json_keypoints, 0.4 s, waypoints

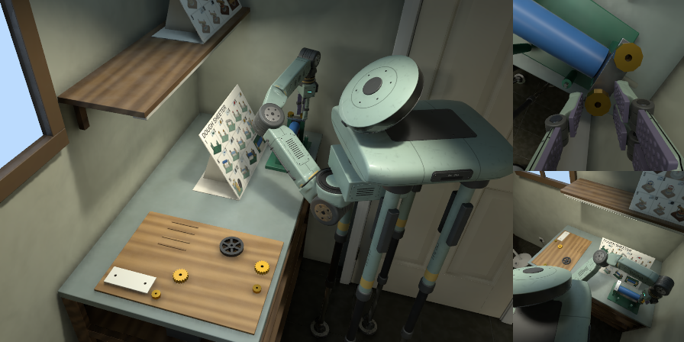R 209 -525 173, 0 0 -100, 10 -99 0, 32. Base. Camera 653 1026 1082, -13 -78 -61, -99 14 3
{"arm": {"points": [209.4, -525.2, 293.4, 206.8, -499.2, 173.4, 212.1, -551.3, 173.4]}, "base": [0.0, 0.0, 0.000]}

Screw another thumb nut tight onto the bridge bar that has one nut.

{"arm": {"points": [208.8, -524.2, 293.4, 209.2, -505.2, 173.4, 208.6, -543.7, 173.4]}, "base": [-0.2, 0.0, 0.000]}
